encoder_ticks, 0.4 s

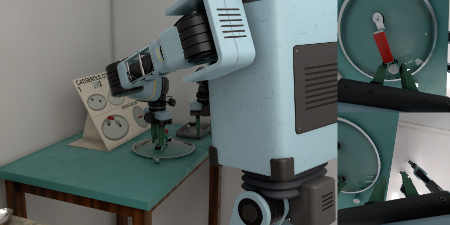R joints 56 29 -71 109 55 -98 -67, 361 -109 83, 1 -1 -100, -66 -75 0, 38. L joints 74 7 -90 65 71 -77 -31, 483 15 49, 0 -1 -100, -100 3 0, 31. Torso joints 519. Base. Camera -700 906 528, 76 -60 -24, -62 -78 0
2681,2380,1240,3289,2669,935,1281,38,2891,2127,1020,2790,2852,1167,1694,31,519,0,0,2048

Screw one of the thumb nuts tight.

2681,2380,1240,3289,2669,935,1281,38,2859,2128,1075,2792,2804,1139,2259,31,519,0,0,2048
